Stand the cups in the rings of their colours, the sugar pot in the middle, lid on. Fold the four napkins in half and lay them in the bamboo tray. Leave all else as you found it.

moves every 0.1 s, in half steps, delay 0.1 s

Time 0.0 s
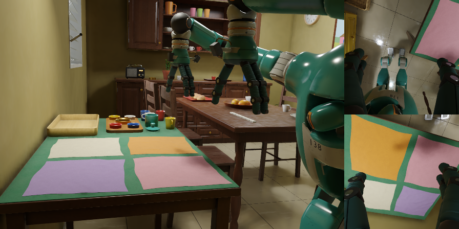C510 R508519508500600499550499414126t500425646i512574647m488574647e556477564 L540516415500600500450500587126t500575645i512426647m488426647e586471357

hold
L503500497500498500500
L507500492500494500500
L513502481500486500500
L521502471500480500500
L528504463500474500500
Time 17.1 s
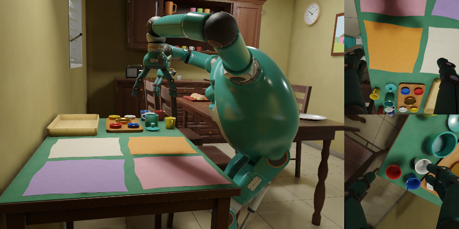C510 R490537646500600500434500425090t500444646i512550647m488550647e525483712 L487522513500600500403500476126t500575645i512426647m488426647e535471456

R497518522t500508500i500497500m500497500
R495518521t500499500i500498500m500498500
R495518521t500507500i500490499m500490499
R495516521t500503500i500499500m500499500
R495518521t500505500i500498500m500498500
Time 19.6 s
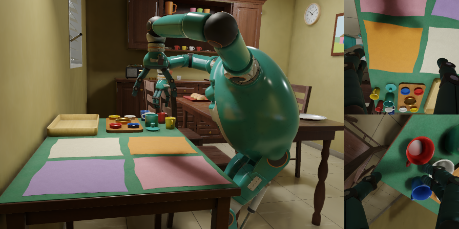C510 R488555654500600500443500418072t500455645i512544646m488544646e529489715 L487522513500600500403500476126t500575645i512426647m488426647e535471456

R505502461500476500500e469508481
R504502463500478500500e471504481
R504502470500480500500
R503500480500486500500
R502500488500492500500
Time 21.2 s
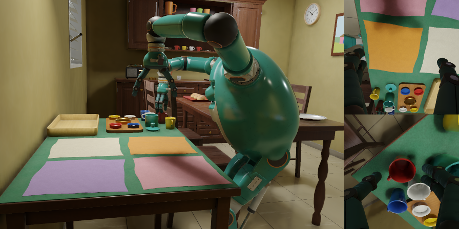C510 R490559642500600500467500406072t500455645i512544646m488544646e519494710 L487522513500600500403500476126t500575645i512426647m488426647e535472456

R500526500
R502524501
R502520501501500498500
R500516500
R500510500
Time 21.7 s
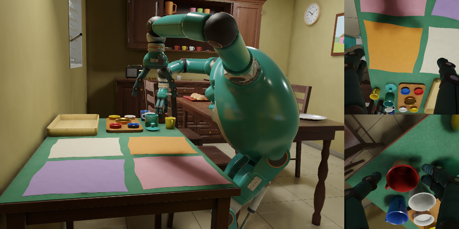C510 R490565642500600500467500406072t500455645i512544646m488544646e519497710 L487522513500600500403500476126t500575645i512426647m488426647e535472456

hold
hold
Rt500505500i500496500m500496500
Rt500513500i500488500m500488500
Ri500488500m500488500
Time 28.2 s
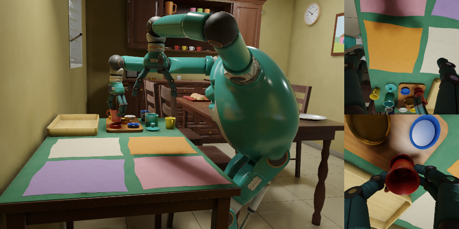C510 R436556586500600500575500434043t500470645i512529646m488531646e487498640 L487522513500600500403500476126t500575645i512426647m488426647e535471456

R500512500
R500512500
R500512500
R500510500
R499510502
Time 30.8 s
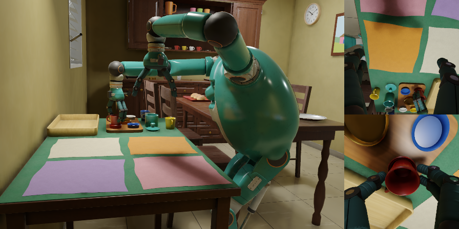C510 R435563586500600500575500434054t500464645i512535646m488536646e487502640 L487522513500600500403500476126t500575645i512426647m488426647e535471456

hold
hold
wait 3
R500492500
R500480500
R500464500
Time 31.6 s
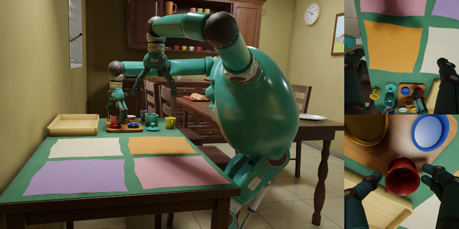C510 R436563586500600500575500434072t500455645i512544646m488544646e487501640 L487522513500600500403500476126t500575645i512426647m488426647e535471456

R500452500
R502446505502506501500
R505452510502512501500
R507464517500518500500
R510480525500524500500
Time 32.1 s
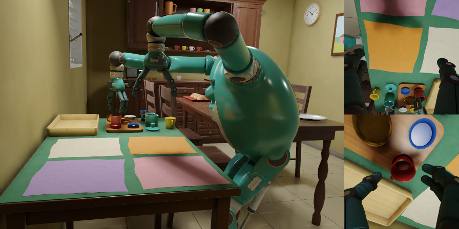C510 R436550587500600501573501431072t500455645i512544646m488544646e487495642 L487522513500600500403500476126t500575645i512426647m488426647e535471456

R513492530500530500500
R514498532500534500500
R516500533500534500500e504498544
R516500533499534502500e505496546
R515502535499534502500
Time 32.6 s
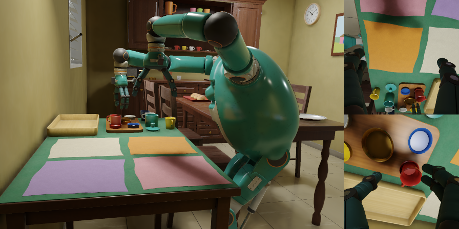C510 R440547595500600501551501414072t500455645i512544646m488544646e487495652 L487522513500600500403500476126t500575645i512426647m488426647e535471456

R515502535498536499500
R513500534498536499500
R514500532500534500500
R516502533500534500500
R516502533500534500500
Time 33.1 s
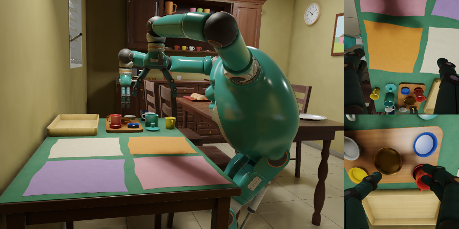C510 R444547605499600500520500402072t500455645i512544646m488544646e489495664 L487522513500600500403500476126t500575645i512426647m488426647e535471456

R513500534500534500500
R513500534500536500500
R516500533500536500500e515494537
R516500533500534500500
R515500535500534500500
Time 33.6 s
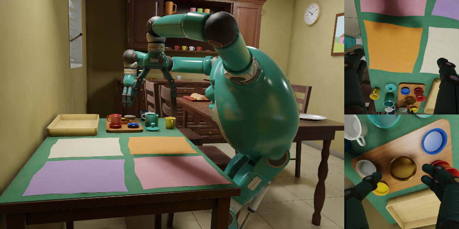C510 R448548614499600500486500401072t500455645i512544646m488544646e492495674 L487522513500600500403500476126t500575645i512426647m488426647e535471456

R515502535498534499500
R514500532498534499500
R514500532500536500500
R515502535500536500500
R515502535500534500500
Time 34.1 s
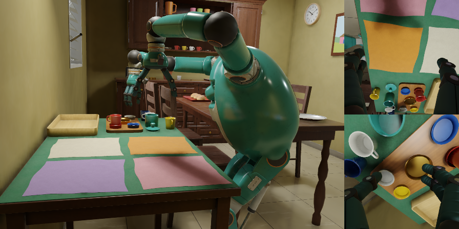C510 R452548623499600500455500411072t500455645i512544646m488544646e496495683 L487522513500600500403500476126t500575645i512426647m488426647e535471456

R516500533500534500500
R516500533500536500500
R513500534500534500500
R513500534500534500500e520490528
R515502535500536500500
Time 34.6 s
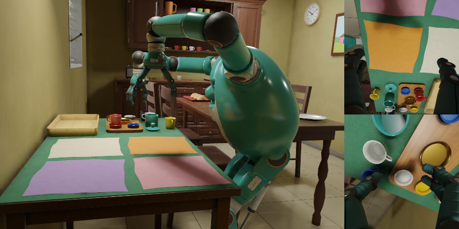C510 R456548632499600500428500431072t500455645i512544646m488544646e501495691 L487522513500600500403500476126t500575645i512426647m488426647e535471456

R516502533500536500500
R516500533500534500500
R515500535500534500500
R515500535500534500500
R516502533500534500500
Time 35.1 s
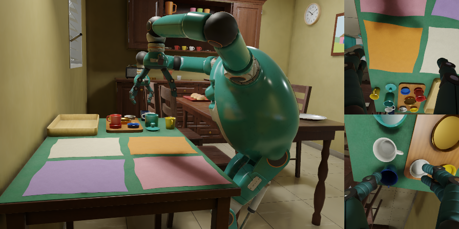C510 R460548641500600501411500455072t500455645i512544646m488544646e508494699 L487522513500600500403500476126t500575645i512426647m488426647e535471456

R516502533500534500500
R514500532500534500500
R514504532500532500500
R513512530500530500500
R509520522500524500500
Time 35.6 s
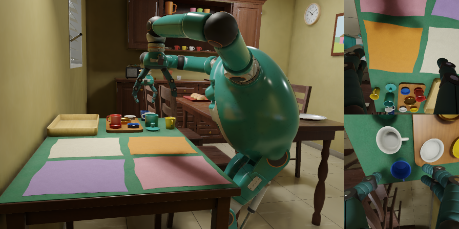C510 R465548651500600501401500489072t500455645i512544646m488544646e514492706 L487522513500600500403500476126t500575645i512426647m488426647e535471456

R506524513500514500500
R504522508500508500500
R501518503
R500512500
hold
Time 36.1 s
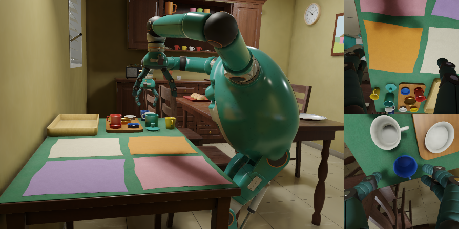C510 R466554655500600501400500502072t500455645i512544646m488544646e517494708 L487522513500600500403500476126t500575645i512426647m488426647e535471456

hold
hold
R498502499
R497506501
R497514501e500498500
R498520499
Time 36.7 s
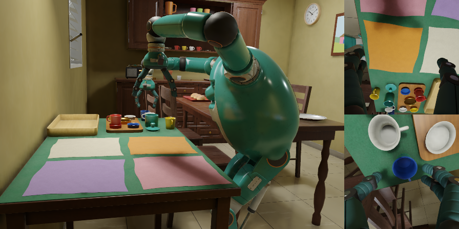C510 R466556655500600501400500502072t500455645i512544646m488544646e517495708 L487522513500600500403500476126t500575645i512426647m488426647e535471456

R496524499
R496528499
R496528501498498499500
R496528501
R497526501
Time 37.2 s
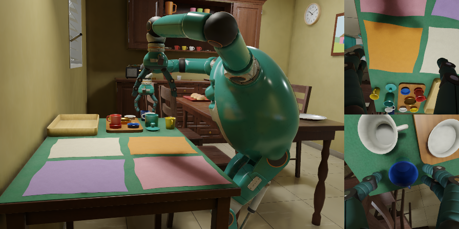C510 R465562655500600500400500502072t500455645i512544646m488544646e516497708 L487522513500600500403500476126t500575645i512426647m488426647e535471456

R498522499
R498516499
R498510499
hold
hold
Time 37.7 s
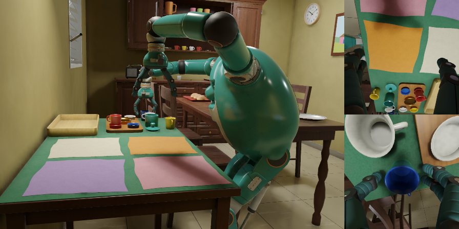C510 R464567654500600500400500501072t500455645i512544646m488544646e516499707 L487522513500600500403500476126t500575645i512426647m488426647e535471456

Rt500505500i500496500m500495500
Rt500513500i500488500m500488500
Ri500488500m500488500
Rt500512500i500488500m500488500
Rt500503500i500497500m500497500
Rt500503500i500498500m500498500
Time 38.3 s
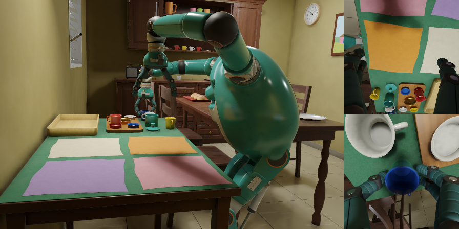C510 R464567654500600500400500501050t500466645i512534647m488533646e516499707 L487522513500600500403500476126t500575645i512426647m488426647e535471456

Rt500507498i500496499m500495499
Rt500512497i500492498m500491498
hold
Rt500513497i500490498m500488498
hold
hold
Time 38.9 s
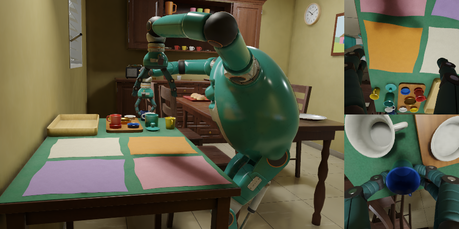C510 R464567654500600500400500501043t500470645i512530646m488531646e516499707 L487522513500600500403500476126t500575645i512426647m488426647e535471456

R500492500
R500484500
R500470500
R500458500
R502446501
R500440500500502500500
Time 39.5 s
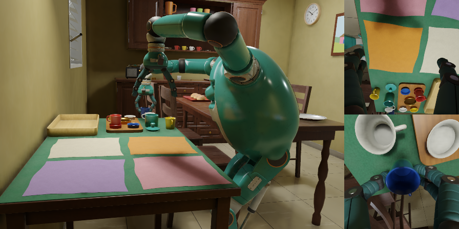C510 R464562654500600500400500501043t500470645i512529646m488531646e516497707 L487522513500600500403500476126t500575645i512426647m488426647e535471456

R500442494500504500500
R498450487500506500500
R497464471500510500500
R495478460500516500500e474488476
R493490447500522500500
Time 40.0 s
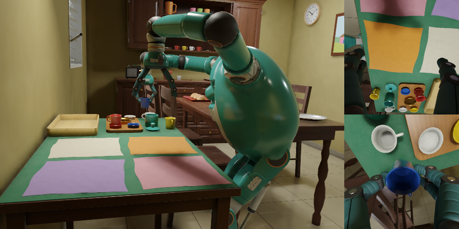C510 R464547651500600500400500506043t500470645i512529646m488531646e515492706 L487522514500600500403500476126t500575645i512426647m488426647e535471456

R491496440500524500500
R492500438500524500500
R492500438499524502500
R492500438499524502500
R492500438500526500500
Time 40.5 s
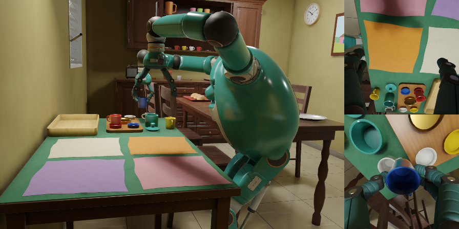C510 R462546635500600500404500528043t500470645i512529646m488531646e505493696 L487522513500600500403500476126t500575645i512426647m488426647e535471456

R491498435500526500500
R491500435499524502500
R492500438499524502500
R492498438499524502500
R492500438499524502500e474496447
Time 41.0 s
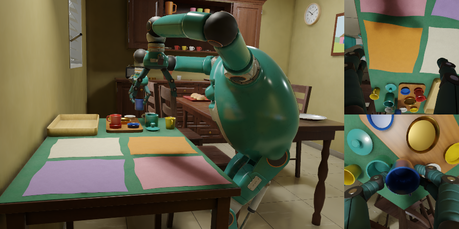C510 R460546618500600500413500550043t500470645i512529646m488531646e496494683 L487522513500600500403500476126t500575645i512426647m488426647e535471456

R492500438500524500500e476494447
R492498438498524499500
R492500438497524501500
R493502440499524502500
R493508447500522500500
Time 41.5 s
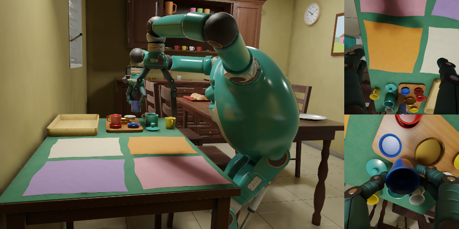C510 R457546601500600500427500568043t500470645i512529646m488531646e490494668 L487522513500600500403500476126t500575645i512426647m488426647e535471456

R493514459500516500500
R495518471499512502500
R499518485
R501516496
R500508500
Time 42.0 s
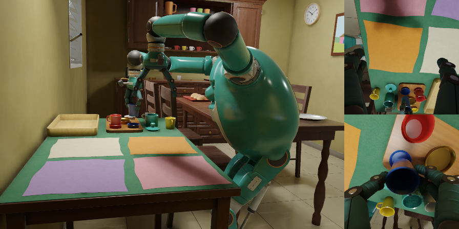C510 R456550591499600500437500578043t500470645i512529646m488531646e488496658 L487522513500600500403500476126t500575645i512426647m488426647e535471456

hold
R500500500
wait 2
R500502500
R501506498501500498500
R501510498
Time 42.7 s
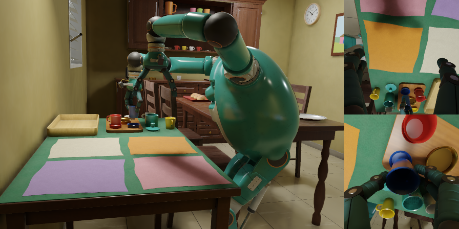C510 R456551591499600500437500578043t500470645i512529646m488531646e488497659 L487522513500600500403500476126t500575645i512426647m488426647e535471456

R499510497
R499510497
R501510498
R501512498
R501510498
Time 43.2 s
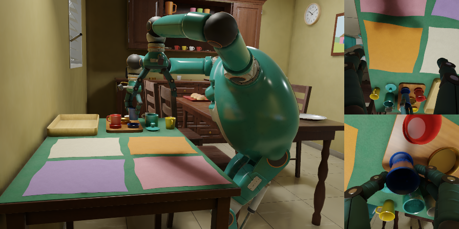C510 R456554590500600500437500578043t500470645i512529646m488531646e488499658 L487522513500600500403500476126t500575645i512426647m488426647e535471456

R501510498
R500512500
R500512500
R500510500
R500510500
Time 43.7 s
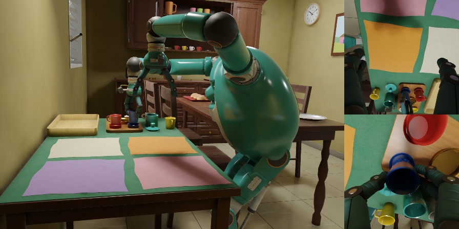C510 R456557590500600500437500578043t500470645i512529646m488531646e488500658 L487522513500600500403500476126t500575645i512426647m488426647e535471456

R500512500
R500510500
R500510500
R500512500
R500512500e501500498
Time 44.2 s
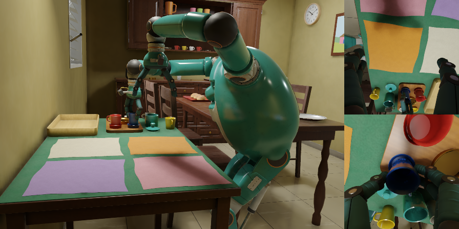C510 R456560590500600500437500578043t500470645i512529646m488531646e488502657 L487522513500600500403500476126t500575645i512426647m488426647e535471456

R500510500i500492499m500488497e501498498
R500510500
R500512500
R500500500
hold
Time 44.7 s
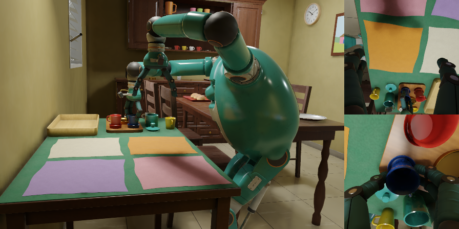C510 R456563590500600500437500578043t500470645i512529646m488531646e488503657 L487522513500600500403500476126t500575645i512426647m488426647e535471456

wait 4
Rt500510498i500494499m500491498
Rt500504500i500498500m500496500
Rt500499500i500501500m500501500
Rt500498500i500502500m500502500
Rt500497500i500503500m500503500
Rt500496500i500504500m500504500
Rt500489500i500511500m500511500
Rt500489500i500512500
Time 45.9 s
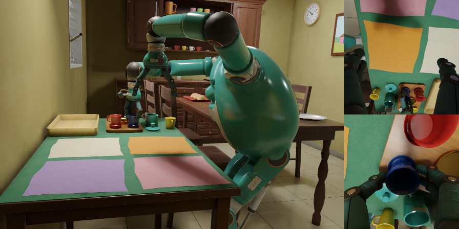C510 R456562590500600500437500578050t500466645i512533647m488534646e488503657 L487522513500600500403500476126t500575645i512426647m488426647e535471456

Ri500509500
Rt500496500
hold
hold
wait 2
R500490500
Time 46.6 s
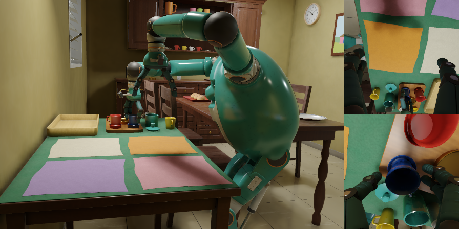C510 R456562590500600500437500578072t500455645i512544647m488544646e488503657 L487522513500600500403500476126t500575645i512426647m488426647e535471456

R500480500
R500464500
R504454501501498498500
R509452505501492498500
R518456508500486500500
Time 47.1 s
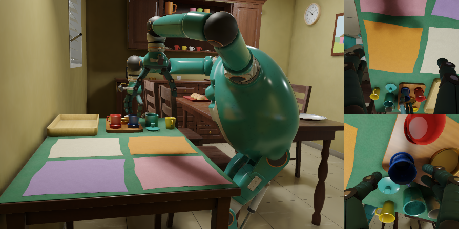C510 R457555590500600500437500578072t500455645i512544647m488544646e488499657 L487522513500600500403500476126t500575645i512426647m488426647e535471456

R528472512500478500500
R537486515500472500500
R543496515501466498500
R547498516501464498500
R547502518500464500500
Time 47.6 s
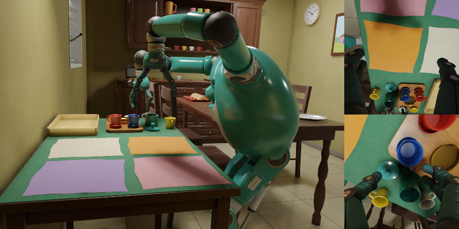C510 R466548594500600500419500559072t500455645i512544647m488544646e489496663 L487522514500600500403500476126t500575645i512426647m488426647e535471456

R547502518500464500500e508496530
R547502518501464498500e509494529
R547502516501462498500
R547502516501462498500
R547502518501464498500
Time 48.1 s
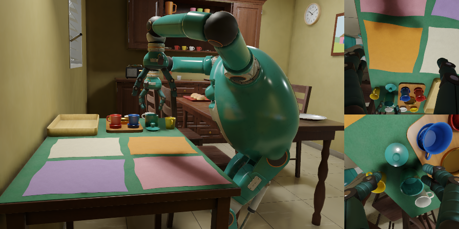C510 R479549599500600500404500527072t500455645i512544647m488544646e491496671 L487522513500600500403500476126t500575645i512426647m488426647e535471456

R547500518501464498500
R547502518500464500500
R547502518500464500500
R547502518501464498500
R545504516501466498500
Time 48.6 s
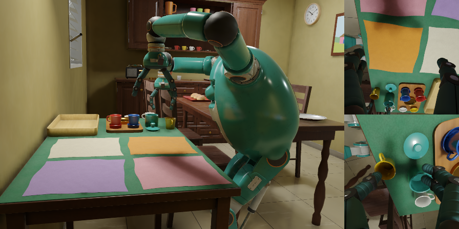C510 R492549604500600500400500493072t500455645i512544647m488544646e494496678 L487522513500600500403500476126t500575645i512426647m488426647e535471456

R542508514500468500500
R534514512500474500500
R525520509501482498500
R513520507501490498500
R506516502
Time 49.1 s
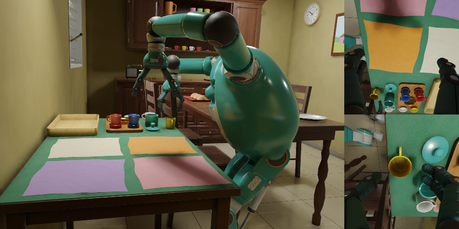C510 R501553607501600500405501469072t500455645i512544647m488544646e495498681 L487522513500600500403500476126t500575645i512426647m488426647e535471456

R500508500500498500500
R500504500
hold
R500500500
hold
R500502500
R500506500
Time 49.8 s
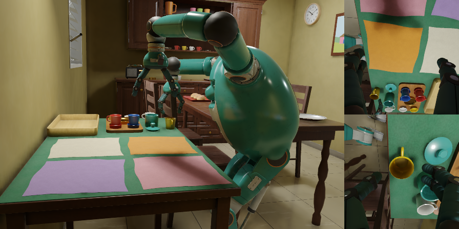C510 R502554608501600500405501468072t500455645i512544647m488544646e496500682 L487522513500600500403500476126t500575645i512426647m488426647e535471456

R500514500
R500520500
R500526500
R501528498
R503528499
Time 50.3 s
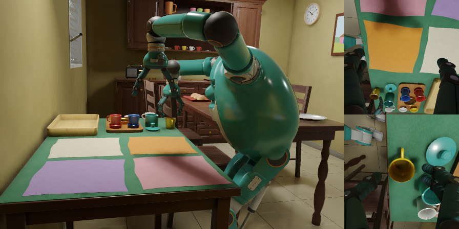C510 R502559608501600500405501468072t500455645i512544647m488544646e496502682 L487522513500600500403500476126t500575645i512426647m488426647e535471456

R502528501
R500526500
R500522500
R500516500
R500508500
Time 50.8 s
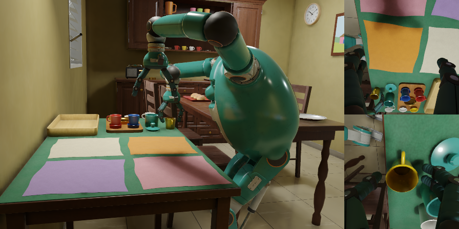C510 R502566607501600500405501468072t500455645i512544647m488544646e496507682 L487522513500600500403500476126t500575645i512426647m488426647e535471456

R500504500
hold
hold
Rt500504500i500496500m500496500
Rt500512500i500488500m500488500
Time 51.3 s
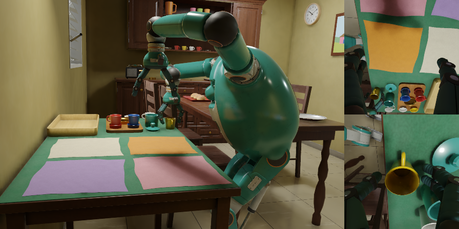C510 R502567607501600500405501468072t500455645i512544647m488544646e497508682 L487522513500600500403500476126t500575645i512426647m488426647e535471456

Rt500512500i500488500m500488500
Rt500512500i500488500m500488500
Rt500504500i500497500m500497500
Rt500504499i500497499m500497499
Rt500508498i500495499m500494499
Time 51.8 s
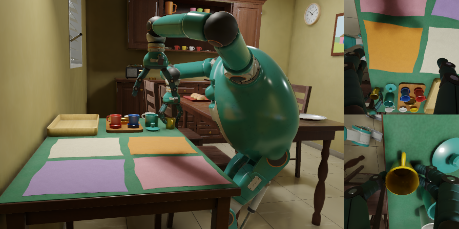C510 R502567607501600500405501468046t500468646i512531647m488532647e497508682 L487522513500600500403500476126t500575645i512426647m488426647e535471456

Rt500512497i500491498m500490498
Rm500490498
Rt500513497i500491498m500488498
hold
Rm500488498
hold
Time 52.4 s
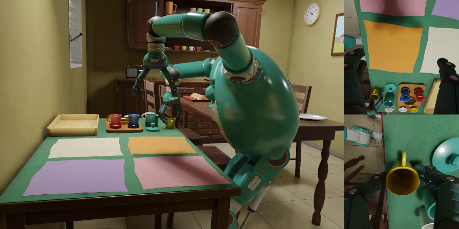C510 R502567607501600500405501468042t500470645i512529646m488531646e497508682 L487522513500600500403500476126t500575645i512426647m488426647e535471456

hold
R500492500
R500482500499500502500
R500468500
R502454501e496464501
R500442500
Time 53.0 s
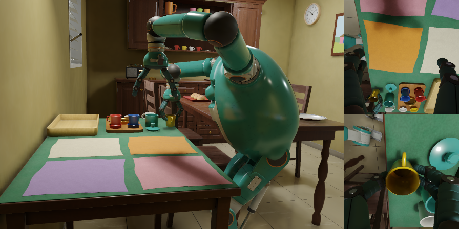C510 R502562608500600500405500468042t500470645i512529646m488531646e496506682 L487522513500600500403500476126t500575645i512426647m488426647e535471456

R497436501
R492440504500504500500
R485448507500510500500
R471464511500518500500
R456478516500524500500
